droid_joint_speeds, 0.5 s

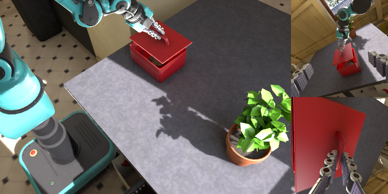R joints 17 20 145 7 54 73, 571 -312 181, 58 -7 -81, 81 -1 59, 10. L joints 17 15 142 78 96 69, 455 47 354, 19 -96 -21, -94 -11 -33, 116. Torso joints 266. Camera 85 -846 783, 34 46 -82, 75 -66 -6

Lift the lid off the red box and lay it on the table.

[0.33, 0.27, -0.18, 0.12, 0.01, -0.21, 1.00, 0.00, 0.00, 0.00, 0.00, 0.00, 0.00, 0.00, 0.000]
